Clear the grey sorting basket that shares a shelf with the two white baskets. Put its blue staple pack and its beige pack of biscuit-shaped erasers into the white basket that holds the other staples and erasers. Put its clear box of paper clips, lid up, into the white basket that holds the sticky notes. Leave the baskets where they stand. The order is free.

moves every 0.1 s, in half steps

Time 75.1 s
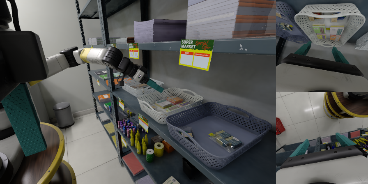C520 R471534274500600500451500587110e386441284 L526556411577561520477497597087e404514451

L552510402500514504500e577506452
L552512402499514507500e574508446
L550516403497514508500e573510443
L549524405499514512500e571514439
L548534408499516516500e571518433
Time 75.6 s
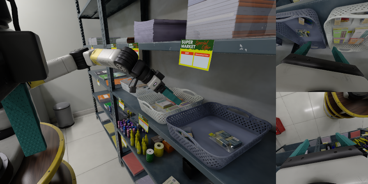C520 R471534274500600500451500587110e386441284 L541560385573567510490497599087e424516436

L543546415497518521500e566522433
L534558425496520526500e560528433
L522562442497518528500e550532440
L510562460499516527500e539532450
L503552477500512520500e527528463
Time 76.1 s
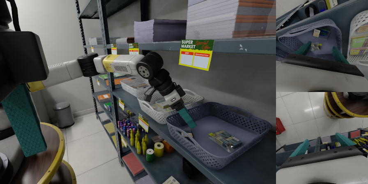C520 R471534274500600500451500587110e386441284 L549576366555583497507499600087e439523419

L500538489500508513500
L497518497499504507500
L497504499499502503500
hold
hold
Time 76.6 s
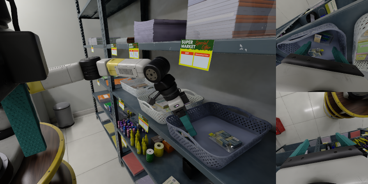C520 R471534274500600500451500587110e386441284 L550582364549587495512500599087e442526415

hold
hold
hold
L495496504
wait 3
L512502497500500500503
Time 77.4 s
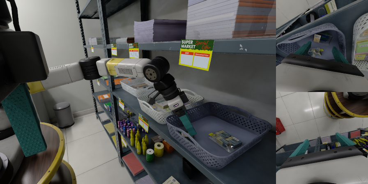C520 R471534274500600500451500587110e386441284 L549582365549587495511500599087e441526416

L519506494499502503500
L506516495499504507500
L489522500500504511500
L484524503501502508500
L484522503502502504500
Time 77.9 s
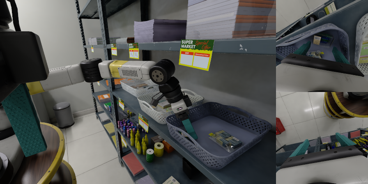C520 R471534274500600500451500587110e386441284 L551587364544590494514500599090e444528412

L488518503501502502500
L493514503501500502500e502516499
L494508501
hold
L498496501
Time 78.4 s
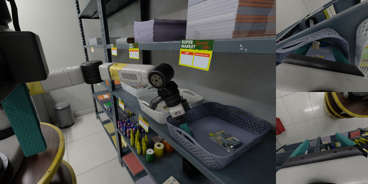C520 R471534274500600500451500587110e386441284 L549590364542590494514500599090e444530412

L498498501500500500496
L498498501
hold
hold
L498498501500500500496
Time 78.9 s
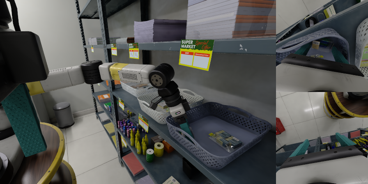C520 R471534274500600500451500587110e386441284 L549590365542591494514500599085e444530412

L498498501500500500496
L496498500499500498496
L496498500499500498496
L498496501500500500496
L498496501500500500496
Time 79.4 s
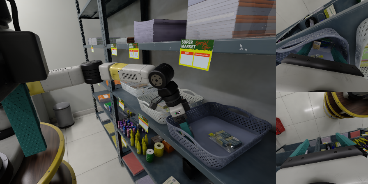C520 R471534274500600500451500587110e386441284 L549590364542590494515500599078e444530412

hold
L496498502500500500496
L497496499
L497488499
L498478501501498497500
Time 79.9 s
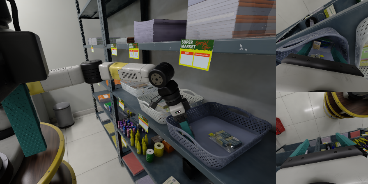C520 R471534274500600500451500587110e386441284 L549589364542590494514500599077e444530412

L500468500501494493500
L499462498500492491500
L499466498501492493500
L500476500501494493500
L500488500502496495500
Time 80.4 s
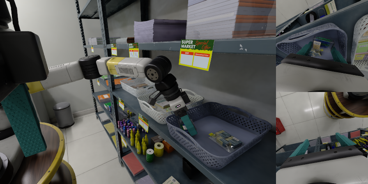C520 R471534274500600500451500587110e386441284 L550581364549587498508498600077e442524413

hold
L497496499
hold
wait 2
L498486501500494496500e499502503
L499470503502488490500e495492504
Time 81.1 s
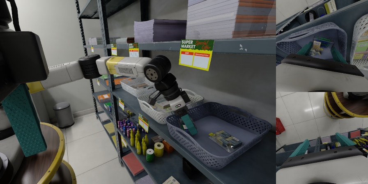C520 R471534274500600500451500587110e386441284 L550580364550586499506497600077e442524413

L497458508504484485500e492478506
L496448515504478480500e489470509
L489442534506474480500e483464516
L478440554505472482500e476462524
L467448572501474488500e465468540
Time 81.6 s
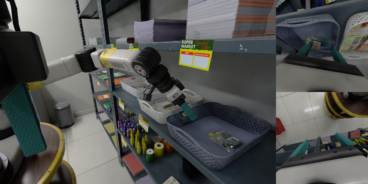C520 R471534274500600500451500587110e386441284 L548566371562577515483494598077e438515418

L457464583499478494500e460476551
L448482589498480496500e454484558
L443500587497480499500e451492557
L441520584495480504500e457502550
L446538575492480512500e466512542
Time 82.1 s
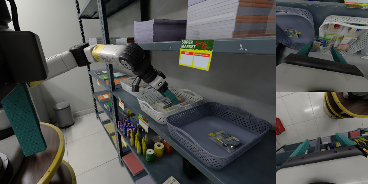C520 R471534274500600500451500587110e386441284 L535564395560576526464497593077e425511433

L459548556489482518500e486520522
L475552536487484524500e502526505
L484548518486488522500
L491542509488492517500
L495538504492494512500
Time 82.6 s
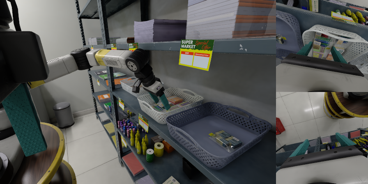C520 R471534274500600500451500587110e386441284 L528577404542588523452500588077e425517435

L498532501495496509500
L497524499
L497518499498500501512
L498510501498500501500
Le504512498
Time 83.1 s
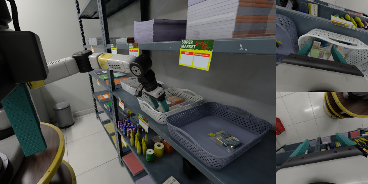C520 R471534274500600500451500587110e386441284 L528584404537590521451500587077e427520435

hold
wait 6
L497498499
hold
hold
L497486499501500497500
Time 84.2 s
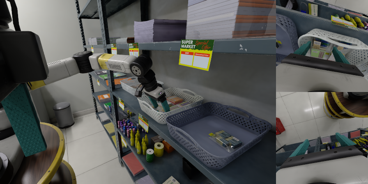C520 R471534274500600500451500587110e386441284 L528584404537590521451500587089e427521435

L498472501502502495500
L498462501504506489500
L498458501506508484500
L502458499510510478500e474488521
L507458492512514473500e473494523
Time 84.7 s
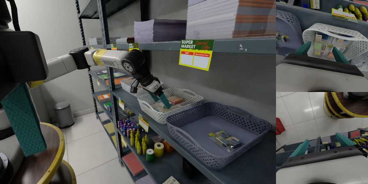C520 R471534274500600500451500587110e386441284 L529573404552582523457501590089e422516438

L516460482511516471500e481496515
L525460469511514471506e494498505
L540466449509512472500e519504485
L556476430509510476511e541510464
L562488424507506481500e557516448
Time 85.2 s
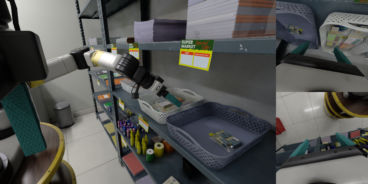C520 R471534274500600500451500587110e386441284 L540565391573565523469502595100e424515436

L561498422507502486503e563518436
L561506422505498491500e565520426
L559516423503498497500e564524418
L559524427502496499500e561528413
L560532433500496504500e556530406
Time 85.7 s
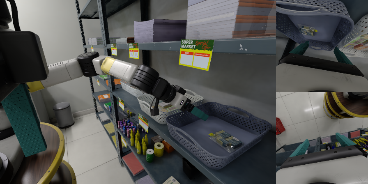C520 R471534274500600500451500587110e386441284 L558570370575561526467501594103e441521415

L560536438496496511500e551532400
L555540447496496515500e544532399
L545538460496498515500e535530407
L535532471495498513500
L525524482495498509500
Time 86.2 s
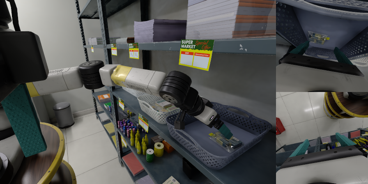C520 R471534274500600500451500587110e386441284 L571580358565571526464500593103e452529389

L515514489496500506500
L505506496
hold
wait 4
L496496502
hold
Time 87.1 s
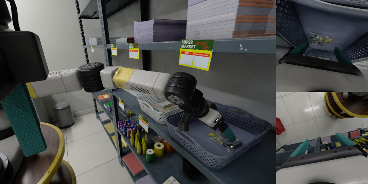C520 R471534274500600500451500587110e386441284 L573581357564573525464500593103e453530384

hold
L496498502
hold
L497498499
L498500490
L501506482499500498500
L506512484499500503500
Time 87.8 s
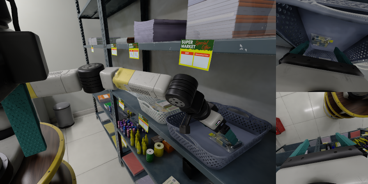C520 R471534274500600500451500587110e386441284 L573583354564573524464500593103e453531382

L512516492497500508500
L512516497497500508500
L507514501498500505500
L503514501499498503500
L501512502499498503500
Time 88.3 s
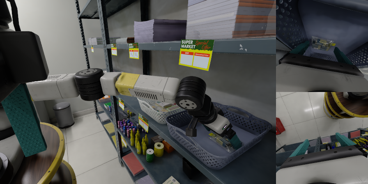C520 R471534274500600500451500587110e386441284 L577587353559577523463500593103e454534372

L499512503
L498512501
L498508501500500500500
hold
hold
L496496502500500500496
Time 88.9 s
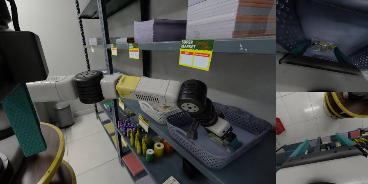C520 R471534274500600500451500587110e386441284 L577590353559577523463500593103e454535369

hold
hold
L496498500500500500496
hold
L496498500500500500496
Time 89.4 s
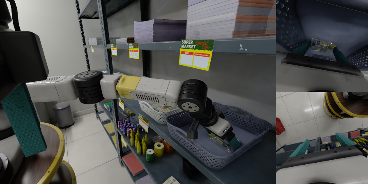C520 R471534274500600500451500587110e386441284 L577590353559578523463500593095e454535368

hold
L496496502499500498496
hold
L495498502500500500496
hold
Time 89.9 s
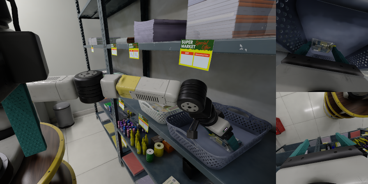C520 R471534274500600500451500587110e386441284 L577590354559577523463500593086e454535369

L496498500500500500496
hold
L495490502500502500500
L491482504499502498500
L486476508498502496500
L482474508498504496500
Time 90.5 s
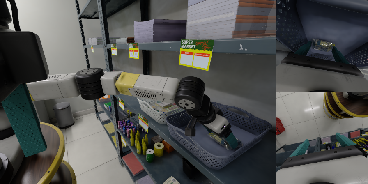C520 R471534274500600500451500587110e386441284 L576587354560577522465501593086e454533375

L475470513498508496500e492490565
L472470515500508496506
L474474516499506494500
L479482512498506496500
L488490508
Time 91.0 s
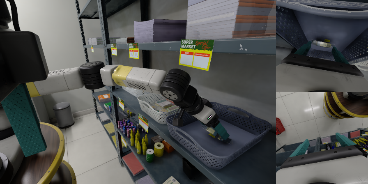C520 R471534274500600500451500587110e386441284 L570581358564574518471502596086e451529392

hold
hold
hold
L496498500499500498506
hold
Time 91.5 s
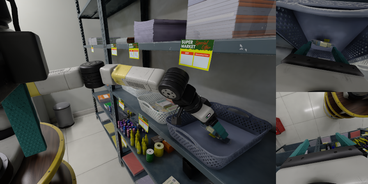C520 R471534274500600500451500587110e386441284 L570580358565574517471503596086e451529393

hold
hold
L491506500499498503500
L485514496501498506500
L482518495501498506500
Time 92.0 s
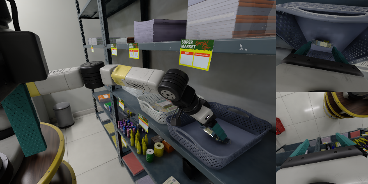C520 R471534274500600500451500587110e386441284 L568582358563576518470502595086e451530393

L482518495499496507500
L483518497499496507500
L483518497500498509506
L487518500499498507506
L494510501
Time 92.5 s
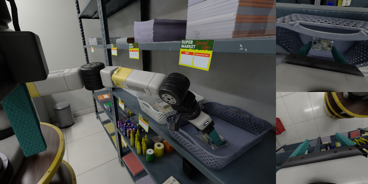C520 R471534274500600500451500587110e386441284 L565588356557580519467501595082e451531391

hold
L497498499500500500496
hold
L496498502500500500530
hold
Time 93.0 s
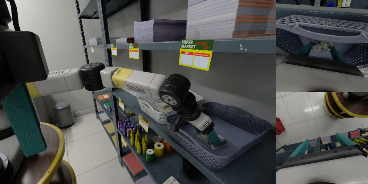C520 R471534274500600500451500587110e386441284 L565588356557580519467501594074e451531391

hold
hold
hold
hold
L498498501
L505500502
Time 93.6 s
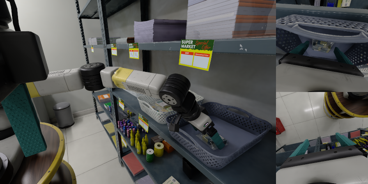C520 R471534274500600500451500587110e386441284 L565588357557580519467501594104e451531391

L511504506
L517504508
L518504510
L515504509500498500500
L512504508
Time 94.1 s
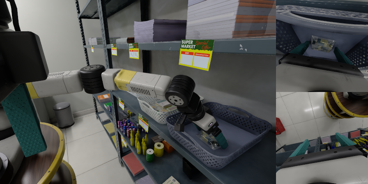C520 R471534274500600500451500587110e386441284 L569590359556580519467501594104e453533386

L508500503
L502498504502500499500
L496498502
hold
hold
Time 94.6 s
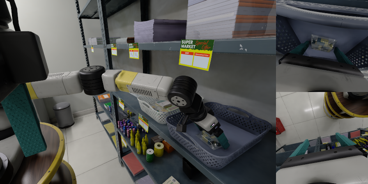C520 R471534274500600500451500587110e386441284 L571591359556580520467500594104e453533384

L497498499500500500495
hold
hold
hold
hold
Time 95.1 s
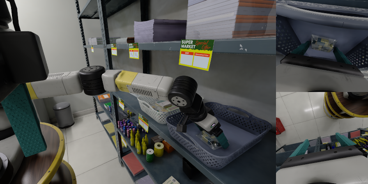C520 R471534274500600500451500587110e386441284 L571591359556580520467500594099e453533383

L496496502500500500495
hold
L496498502499500498495
hold
L498498501500500500495
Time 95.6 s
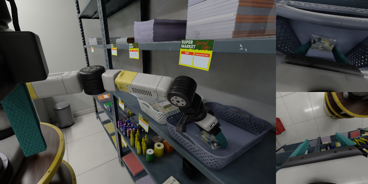C520 R471534274500600500451500587110e386441284 L571591359557580520467500594089e453533384

hold
hold
hold
L494488501500500500505
L490478502501500497500
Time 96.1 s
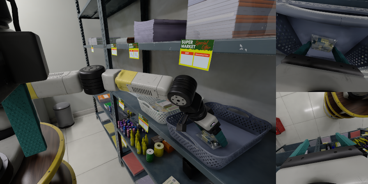C520 R471534274500600500451500587110e386441284 L570589359557580520467500594088e453533384

L485468507500502496500
L480462509501504493500e489486544
L478466510501504493500
L482472508499504494500
L487484506
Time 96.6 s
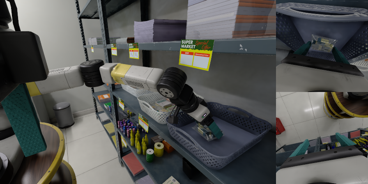C520 R471534274500600500451500587110e386441284 L566582361562577519470501595088e450528395

hold
hold
hold
hold
L485484507502502495500
L474470514502504490500
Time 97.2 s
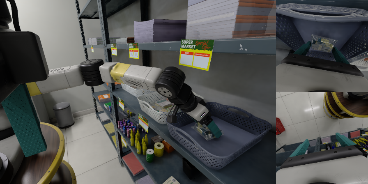C520 R471534274500600500451500587110e386441284 L565581361563576519470501595088e449527398

L460456527501508488500
L446448536501510484500e456476592
L436444549501512482500e442476605
L435446560501512482500e432476606
L437450570500510485500e425480600
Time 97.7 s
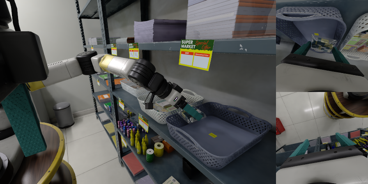C520 R471534274500600500451500587110e386441284 L551567373575565513480504598088e435519424

L439458578500510487500e420486594
L444468585500508489500e416492586
L448474589499506492500e415498578
L452480592499506492500
L454484596499504494500
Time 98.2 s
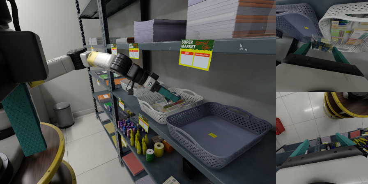C520 R471534274500600500451500587110e386441284 L536560396582557507488506599088e412517447

L456488597499502494500
L459492598500502496500e420508545
L460496600500500496500
L461498599500498496500
L461498599502498495500
